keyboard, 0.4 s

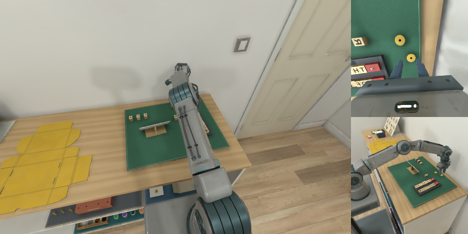R 35 657 793, -1 100 4, -25 -4 97, 36. Base. Camera 718, 0 72 69, 100 0 0

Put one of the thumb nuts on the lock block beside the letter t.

> a3 f5 w3 q3
